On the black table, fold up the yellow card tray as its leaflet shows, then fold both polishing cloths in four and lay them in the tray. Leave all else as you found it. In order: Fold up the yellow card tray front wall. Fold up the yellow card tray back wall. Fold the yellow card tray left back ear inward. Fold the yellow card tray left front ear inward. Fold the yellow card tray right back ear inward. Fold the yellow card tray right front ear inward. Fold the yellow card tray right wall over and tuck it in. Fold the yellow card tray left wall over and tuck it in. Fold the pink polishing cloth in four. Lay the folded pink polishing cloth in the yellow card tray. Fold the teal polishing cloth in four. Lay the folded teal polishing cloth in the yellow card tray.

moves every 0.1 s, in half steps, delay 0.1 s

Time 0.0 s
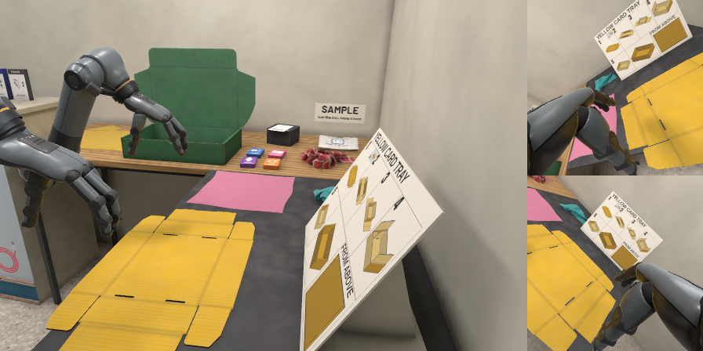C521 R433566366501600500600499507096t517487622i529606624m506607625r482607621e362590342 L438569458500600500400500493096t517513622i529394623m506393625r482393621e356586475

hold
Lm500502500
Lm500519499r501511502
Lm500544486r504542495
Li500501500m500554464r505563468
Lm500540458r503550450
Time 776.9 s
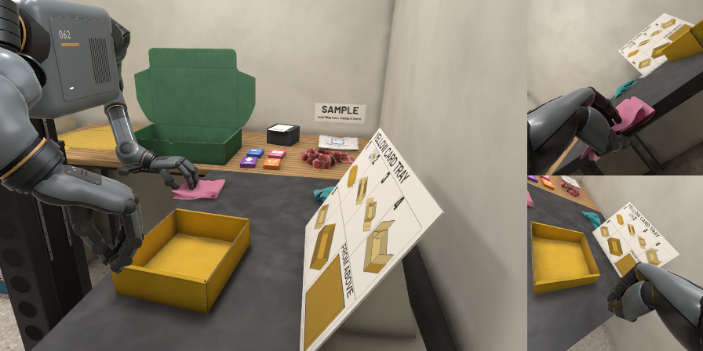C521 R453572354500600501591500542000t517542623i524553624m506550625r487551621e354484355 L442615510561578488423562514024t520479624i525440624m506439625r486439621e361544585

L499504502496500482500
L500504500497500486500
L500504500
hold
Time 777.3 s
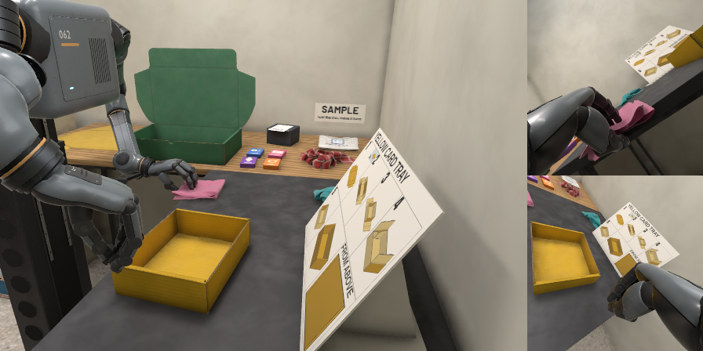C521 R453572354500600501591500542000t517542623i524553624m506550625r487551621e354484355 L442616510571570487432572512024t520479624i525440624m506439624r486439621e363547584

L500500500500500500500
hold
Lt500497499
Lt500494501
hold
Lt501495501
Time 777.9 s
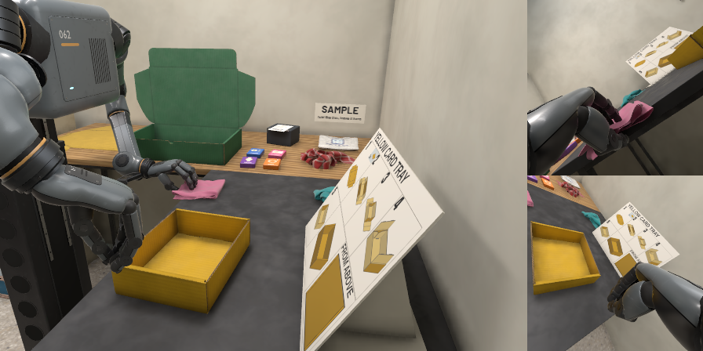C521 R453572354500600501591500542000t517542623i524553624m506550625r487551621e354484355 L442616510571569487432572512019t520475625i525440624m506439624r486439621e363547584

Lt501492500
Lt502491499
Lt501491499
Lt501494499
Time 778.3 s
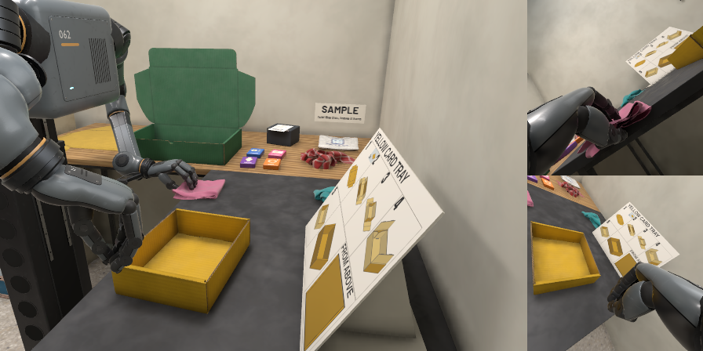C521 R453572354500600501591500542000t517542623i524553624m506550625r487551621e354484355 L442616510571570487432572512010t522466625i525440624m506439624r486439621e363547584

hold
hold
Lt495497499i500502500m500503500r500503500
Lt495495499i500504500m500505500r500505500
L500498500501500503500m500505500
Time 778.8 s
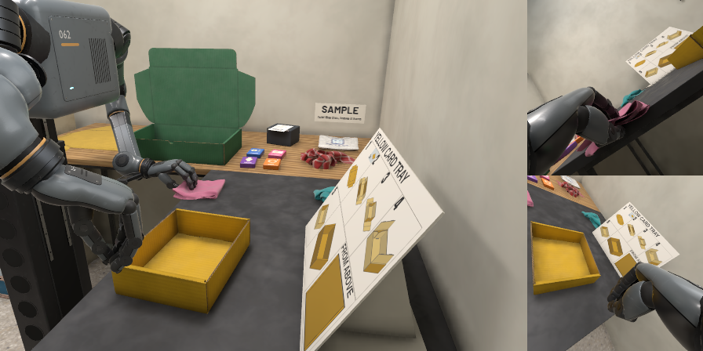C521 R453572354500600501591500542000t517542623i524553624m506550625r487551621e354484355 L442616510571569487432572512004t519461624i525441625m506440625r486442621e363547584

Lt498496500i500505500m500506499r500505500
L500500500501500503500t499495500i499505500m500507499r500505500
Lt499494500i499506500m500502499r500505500
L499502502499500504500t500496499m500503499r500505500
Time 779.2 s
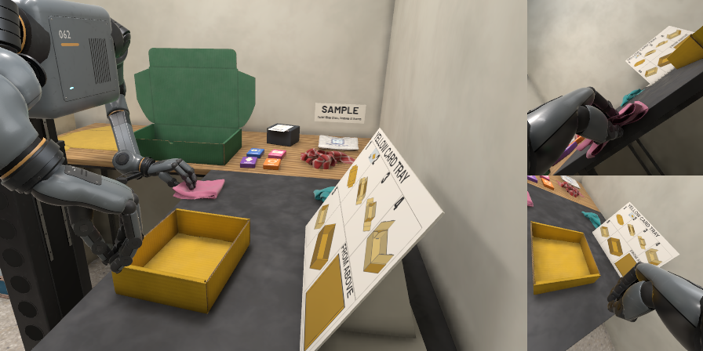C521 R453572354500600501591500542000t517542623i524553624m506550625r487551621e354484355 L442615510570571488431571513002t517461625i524442626m506443626r487446622e362546584

Lt501488496i499508497m500506498r501506499
L502502501501500503500i499509497m500507498
Lr500504498
Lr500504498
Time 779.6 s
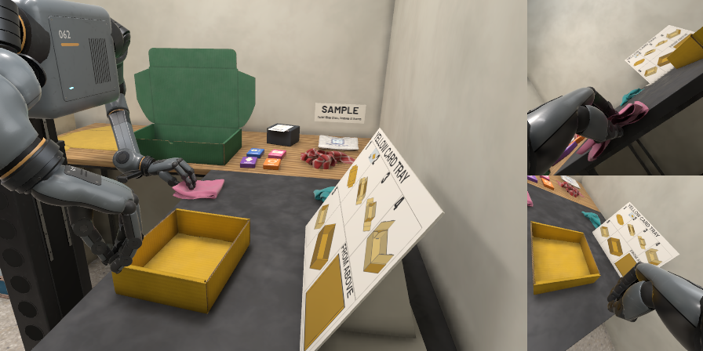C521 R453572354500600501591500542000t517542623i524553624m506550625r487551621e354484355 L442615510569571488430570513001t517461625i524443626m506444626r487449622e362546584

hold
Lr500502499
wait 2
Le475500486
Re496506500 Le451500471
Le441500463
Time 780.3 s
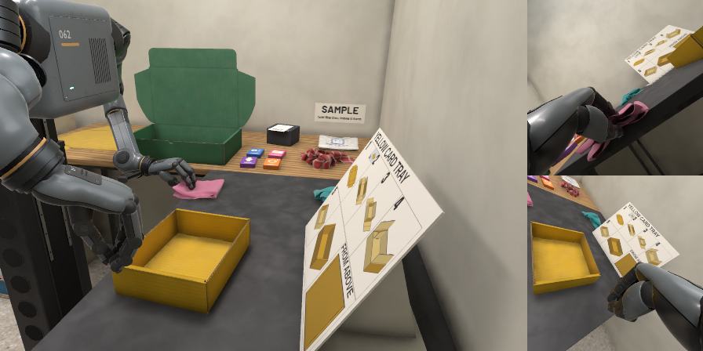C521 R453572354500600501591500542000t517542623i524553624m506550625r487551621e354484355 L442615510569571488430570513001t517461625i524443626m506444626r487448622e360546583

Le444500462
L500500500e450498462
L500488500499500502500e464490478
L500474500499502504500e477482493
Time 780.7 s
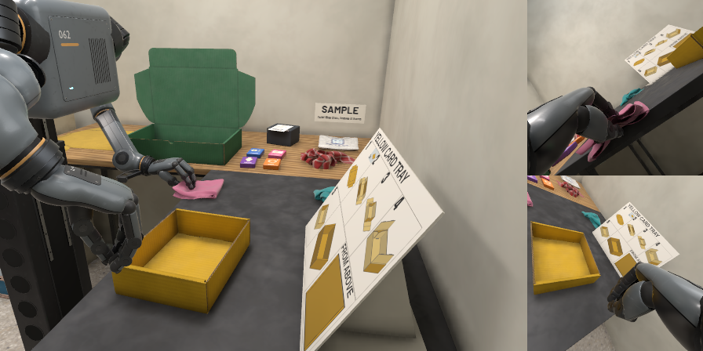C521 R453571354500600501591500542000t517542623i524553624m506550625r487551621e353485355 L442614510568572488429569513000t517461625i524444626m506445626r487450621e347545575

L503464499500502504500t501487496e484478503
L505462498502502505500t501486496i499508497e487480506
L510460495502504507500t501485496i499509497e489482507
L515460495500506506500t501484495m500506498r500501499e490484505
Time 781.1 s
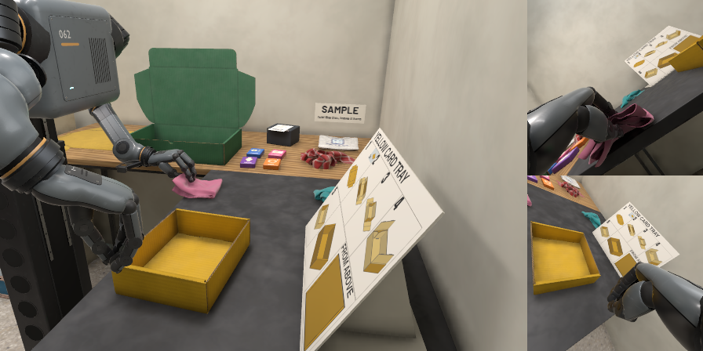C521 R453572354500600501591500542000t517542623i524553624m506550625r487551621e353485355 L443606509565575487426566515000t517461625i524444626m506444626r487450621e344541576

L518462496502508507500t501483494i499510496m500506497
L519466494501508509500t502482494i499512496m500507497
L522466493503508510500t502481493
L524466494505510510500t502480493m500508497
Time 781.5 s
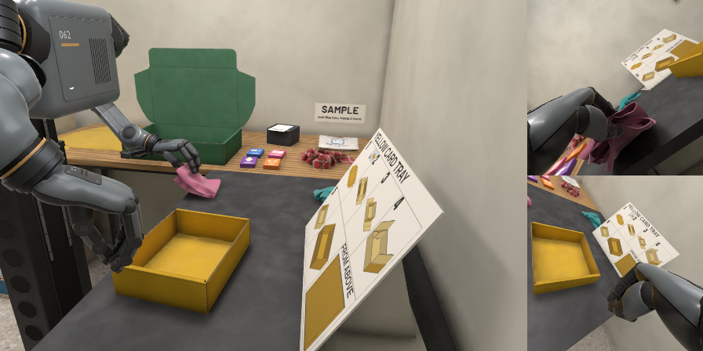C521 R453571354500600501591500542000t517542623i524553624m506550625r487551621e353485355 L447599508559579484423561520000t517460625i524444626m506445626r487451620e342539575

L526468493504510512500t502479492i499513495m500508496
L527468491502510511500t502478492i499514495
L525470490503510510500t502477491i499514494m500508496e441534356
L523472489504510508500t503476491
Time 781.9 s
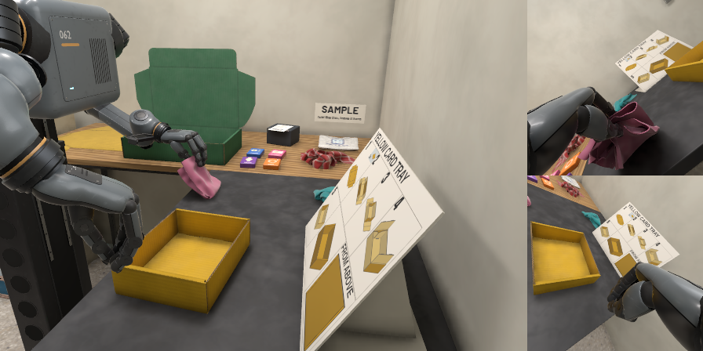C521 R453571354500600501591500542000t517542623i524553624m506550625r487551621e353485355 L452593506552584482421555527000t517460625i524444626m506445626r487451620e336541566

L522476491504510508500i499514494e485534364
L525476490503512510500m500509496e512536421
L524478492505512510500e526538469
L522478491505512508500e534538500
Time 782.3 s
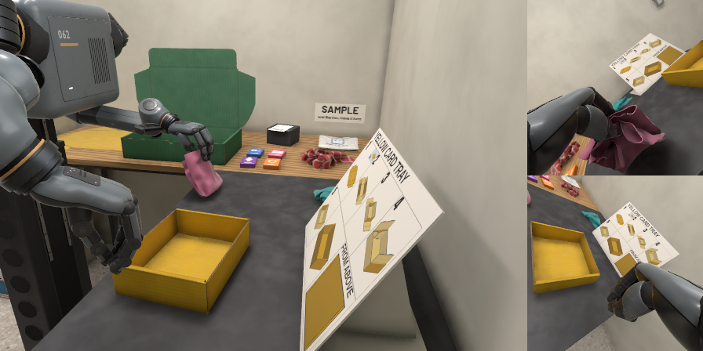C521 R453572354500600501591500542000t517542623i524553624m506550625r487551621e353485355 L458587504544588481420548536000t517460625i524444626m506444626r487451620e332551537

L521478489504514508500e540538519
L519478488504514508500e544538530
L520480486504512506500e547536533
L520482486504512506500e550536527
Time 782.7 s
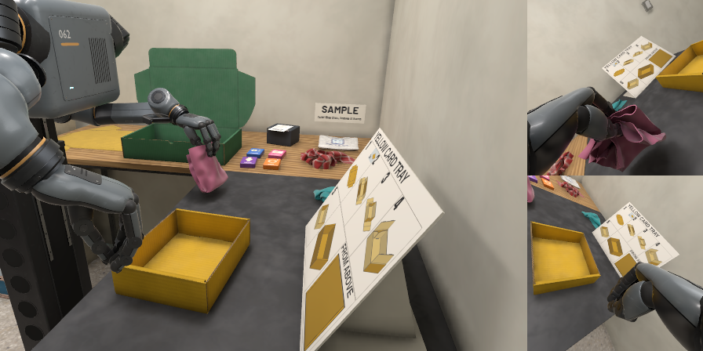C521 R453572354500600501591500542000t517542623i524553624m506550625r487551621e353485355 L462583501537591480421542545000t517460625i524444626m506444626r487451620e341559542

L519482488502512505500e553532524
L518482487502512505500e554530527
L518484487504512506500e554528520
L516486487504512506500e553526512
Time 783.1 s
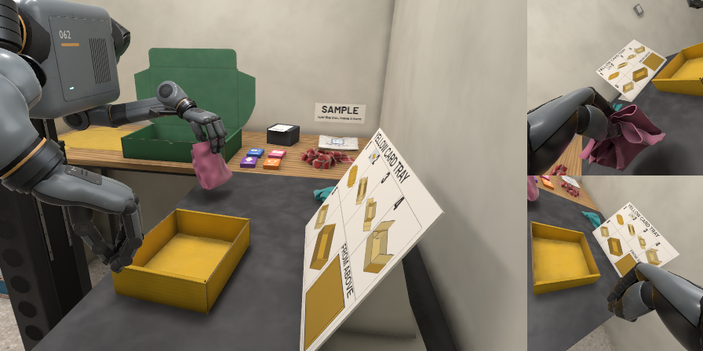C521 R453571354500600501591500542000t517542623i524553624m506550625r487551621e353485355 L466580499531593480424538553000t517460625i524444626m506444626r487451620e353566547

L516486487504510506500
L515488489504510506500
L515488489502510505500
L512490490502510505500
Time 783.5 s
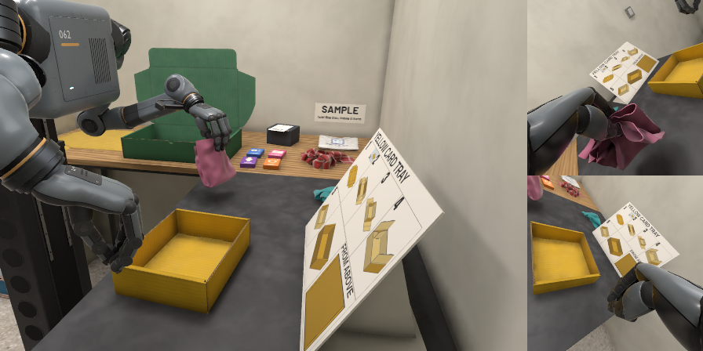C521 R453572354500600501591500542000t517542623i524553624m506550625r487551621e353485355 L469577496526594480427533560000t517460625i524444626m506444626r487451620e363571548

L511490489502508505500
L511492489503508503500
L507496492501506503500
L503498497
